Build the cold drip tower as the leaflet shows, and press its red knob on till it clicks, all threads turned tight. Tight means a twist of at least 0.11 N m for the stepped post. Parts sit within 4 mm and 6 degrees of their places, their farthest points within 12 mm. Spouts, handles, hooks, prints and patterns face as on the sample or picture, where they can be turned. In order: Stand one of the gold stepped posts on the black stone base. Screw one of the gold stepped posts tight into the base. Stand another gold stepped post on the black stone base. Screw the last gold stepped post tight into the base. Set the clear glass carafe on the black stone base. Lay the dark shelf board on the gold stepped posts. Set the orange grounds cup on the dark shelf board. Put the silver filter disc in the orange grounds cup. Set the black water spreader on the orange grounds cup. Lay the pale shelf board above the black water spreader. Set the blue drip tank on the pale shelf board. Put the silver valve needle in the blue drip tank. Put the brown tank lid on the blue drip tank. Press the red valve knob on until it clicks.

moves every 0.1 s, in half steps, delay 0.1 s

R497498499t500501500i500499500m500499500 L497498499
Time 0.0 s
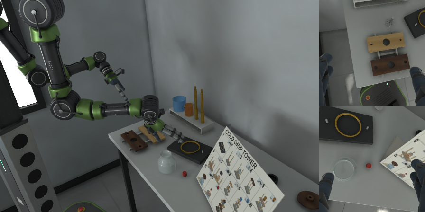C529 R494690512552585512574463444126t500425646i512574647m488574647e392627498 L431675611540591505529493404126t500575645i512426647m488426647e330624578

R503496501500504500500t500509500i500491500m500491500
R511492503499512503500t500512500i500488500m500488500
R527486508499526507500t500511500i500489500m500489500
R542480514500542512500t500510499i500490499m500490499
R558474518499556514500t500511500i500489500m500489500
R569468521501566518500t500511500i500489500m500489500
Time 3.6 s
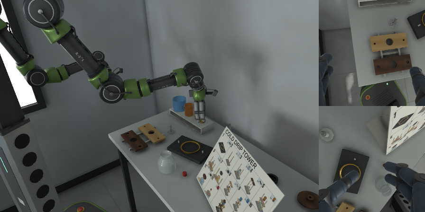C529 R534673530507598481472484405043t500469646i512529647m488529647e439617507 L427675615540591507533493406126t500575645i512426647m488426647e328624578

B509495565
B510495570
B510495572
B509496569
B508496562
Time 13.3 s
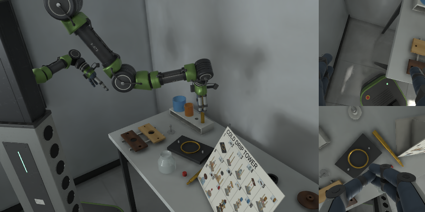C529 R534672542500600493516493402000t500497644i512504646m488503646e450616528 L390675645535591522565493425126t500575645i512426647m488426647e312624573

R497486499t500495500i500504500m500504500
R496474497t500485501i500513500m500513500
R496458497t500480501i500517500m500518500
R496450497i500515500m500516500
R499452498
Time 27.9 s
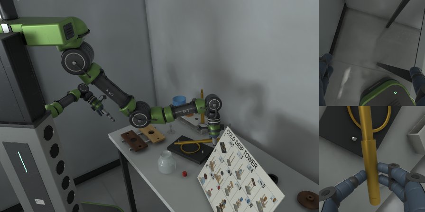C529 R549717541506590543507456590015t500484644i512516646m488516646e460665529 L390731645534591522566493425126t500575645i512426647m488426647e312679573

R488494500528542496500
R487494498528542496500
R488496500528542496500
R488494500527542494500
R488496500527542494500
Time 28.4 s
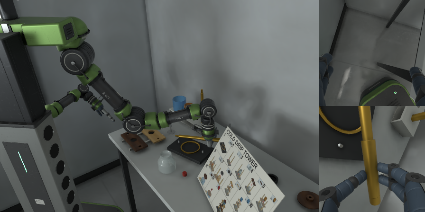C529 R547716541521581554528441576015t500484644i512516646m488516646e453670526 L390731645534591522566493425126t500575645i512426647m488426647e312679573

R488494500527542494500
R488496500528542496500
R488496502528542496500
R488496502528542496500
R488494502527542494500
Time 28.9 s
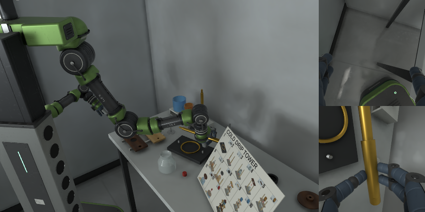C529 R546716542544568559546427550015t500484644i512516646m488516646e444675524 L390731645534591522566493425126t500575645i512426647m488426647e312679573

R487494501527542494500
R487494501527542494500t500527487m500474487
R488496502528542496500
R488496502528542496500
R488496502528542496500
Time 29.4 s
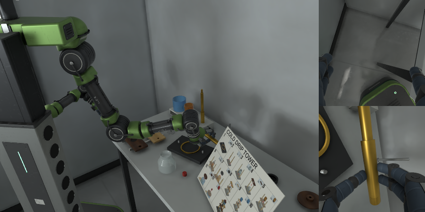C529 R544715542561557555553419524015t500484644i512516646m488516646e433679524 L390731645534591522566493425126t500575645i512426647m488426647e312679573

R488494502527542494500
R486494503527542494500
R485494506529540495500
R482494508530538497500
R478494510533538498500
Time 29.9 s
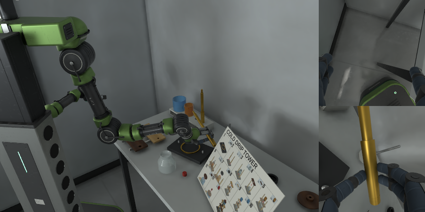C529 R543714543579544542553416489015t500484644i512515646m488516646e422681526 L390731645534591522566493425126t500575645i512426647m488426647e312679573

R468494513537534500500
R461494517539530501500
R454492521543526504500
R447492524544522505500
R442490527547516506500
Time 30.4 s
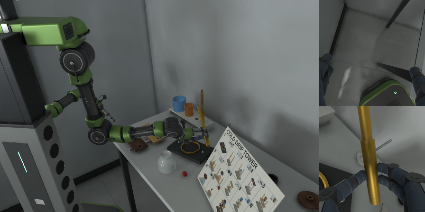C529 R537713546588535532546423456015t500484644i512515646m488516646e410683527 L390731645534591522566493425126t500575645i512426647m488426647e312679573

R436490529548510508500
R432490530550506507500
R431492531550504507500
R430494534550502504500
R432496533552502503500
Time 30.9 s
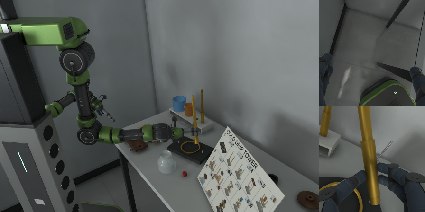C529 R525712552589529535545445430015t500484644i512515646m488516646e397682528 L390731645534591522566493425126t500575645i512426647m488426647e312679573

R434500534551504502500
R438502532550504500500
R440506533550506495500
R442508532549506494500
R446512530550508491500
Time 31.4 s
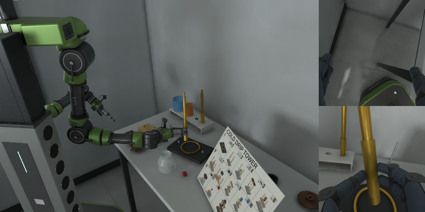C529 R512712560590516541543473414015t500484644i512515646m488516646e385680529 L390731645535591522566493425126t500575645i512426647m488426647e312679573

R451512527547508490500
R460512522541508491500
R469510515530508493500
R482506508
R490502503510502497500
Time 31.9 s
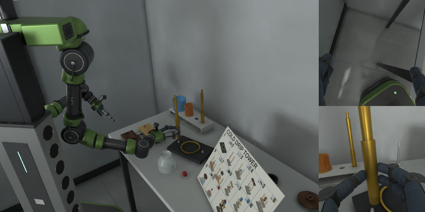C529 R503714565593498538538498407015t500484644i512515646m488516646e379679527 L390731645535591522566493425126t500575645i512426647m488426647e312679573

R497498499504500498500i500475487
hold
R500498500
hold
hold
R499502498
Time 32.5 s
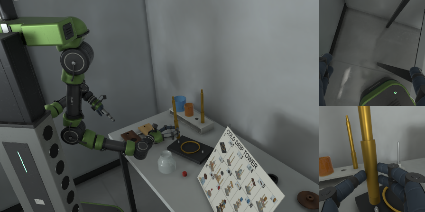C529 R502714566593495537537501407015t500484644i512515646m488516646e379679527 L390731645535591522565493425126t500575645i512426647m488426647e312679573

R501508497
R502514499499500503500
R502516499
R502516499
R502514499499500503500
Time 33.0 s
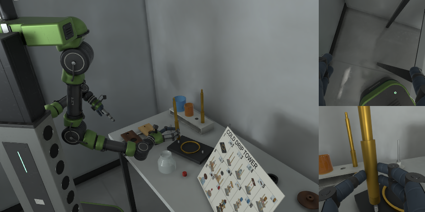C529 R502717566593497537537501407015t500484644i512515646m488516646e380679527 L390731645535591522566493425126t500575645i512426647m488426647e312679573

hold
R499504498
hold
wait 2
R499500498
R499502498
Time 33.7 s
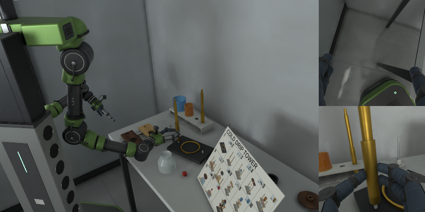C529 R502718566593498537537501407015t500484644i512515646m488516646e381679527 L390731645535591522566493425126t500575645i512426647m488426647e312679573

R499506498
R499506498
R499506498
R499506498
hold
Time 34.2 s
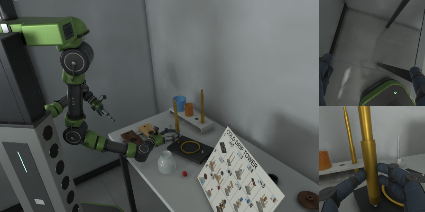C529 R502720566593498537537501407015t500484644i512515646m488516646e381680527 L390731645535591522566493425126t500575645i512426647m488426647e312679573

hold
hold
hold
R499502498
R499504498
R499506498
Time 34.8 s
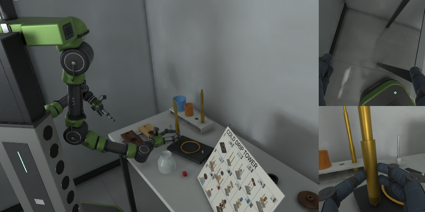C529 R502721566593498537537501407015t500484644i512515646m488516646e382680527 L390731645535591522566493425126t500575645i512426647m488426647e312679573

R499506498
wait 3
R497500499t500521491i500481491m500480491
Rt500507498i500493498m500493498
Rt500499500i500501500m500501500
Rt500498500i500502500m500502500
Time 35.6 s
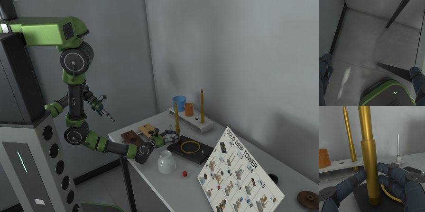C529 R502722566593498537537501407015t500483644i512515646m488516646e383680527 L390731645535591522566493425126t500575645i512426647m488426647e312679573

Rt500497500i500503500m500503500
Rt500496500i500504500m500504500
Rt500491500i500509500m500509500
R499498498t500493501
hold
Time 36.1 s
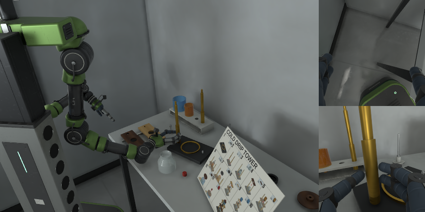C529 R502722566593498537537501407027t500478645i512521646m488521647e383680527 L390731645535591522566493425126t500575645i512426647m488426647e312679573

Rt500498501
R496498497
R488496495t500499500
R476494490
R461490483
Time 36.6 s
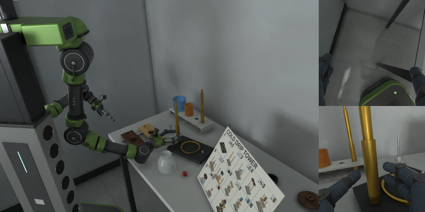C529 R502722566593498537537501407038t500473646i512527646m488527646e382680527 L390731645535591522566493425126t500575645i512426647m488426647e312679573

R449488478
R449490478
R458490482
hold
R487496493
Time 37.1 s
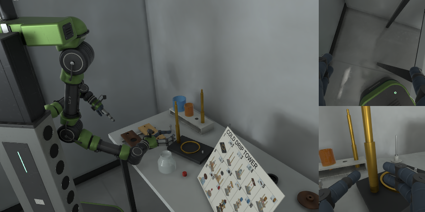C529 R494721563593498537537501407038t500472646i512527646m488527646e374677529 L390731645535591522565493425126t500575645i512426647m488426647e312679573

hold
hold
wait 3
R502500499
hold
hold
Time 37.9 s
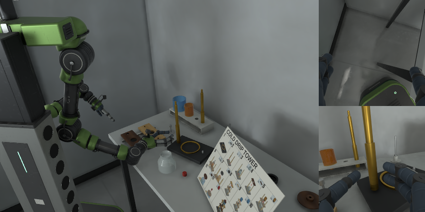C529 R492720562593498537537501407038t500472646i512527646m488527646e373677530 L390731645535591522565493425126t500575645i512426647m488426647e312679573

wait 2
R499496498 L499496498
R499490498e500492500 L499490498e500492500
R499478498e500480500 L499480498e500480500
R499466498e500466500 L499466498e500466500
R499454498e500454500 L499454498e500454500
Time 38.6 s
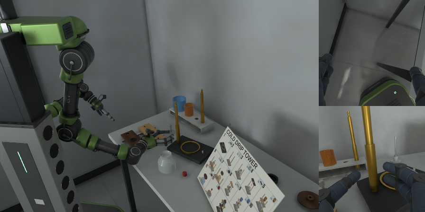C529 R492720562593498537537501407038t500472646i512527646m488527646e373676530 L390730645535591522566493425126t500575645i512426647m488426647e312678573

R499444498e497448499 L499442498e500448500
R499432498e494444501 L499432498e500446500
R499434498e496444500 L499434498e500446500
R499438498e497444499 L499438498e501446502
R499444498e500446500 L499444498e501444502
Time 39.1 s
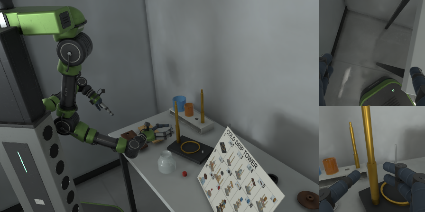C529 R492708562593498537537501407038t500472646i512527646m488527646e372666530 L390718645535591522565493425126t500575645i512426647m488426647e312668573

R499444498e500444500 L499444498e501444502
R499444498e500444500 L499442498e501444502
R499444498e500444500 L499444498e501444502
R499444498e500444500 L499444498e500444500
R499446498e502444499 L499446498e501444502
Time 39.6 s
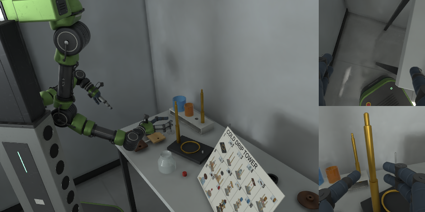C529 R492696562593498537537501407038t500472646i512527646m488527646e372654530 L390707645535591522565493425126t500575645i512426647m488426647e312657573

R499444498e500444500 L499444498e501444502
R499442498e499444498 L499442498e501444502
R499444498e500444500 L499444498e501444502
R499442498e499444498 L499442498e501444502
R499444498e499444498 L499442498e501444502
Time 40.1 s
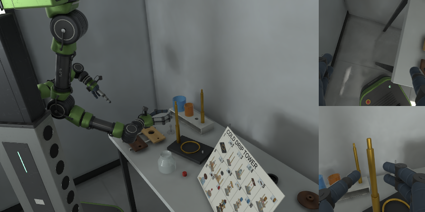C529 R492685562593498537537501407038t500472646i512527646m488527646e372643530 L390695645535591522565493425126t500575645i512426647m488426647e312646573

R499444498e500444500 L499444498e501444502
R497444499e500444500 L499444498e501444502
R499444498e500444500 L499446498e501444502
R499444498e500444500 L499444498e501444502
R499444498e500444500 L499444498e501444502
